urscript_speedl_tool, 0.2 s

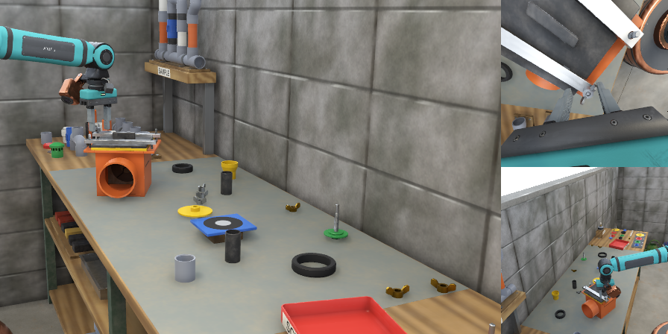R -476 355 1945, 0 100 0, -65 0 -76, 46. Camera 547, 1 24 97, 100 -2 0

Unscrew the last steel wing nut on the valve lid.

speedl(in_tool([0.050, -0.044, -0.002, 0.00, 0.00, 0.00]), a=5)
rq_move(149)
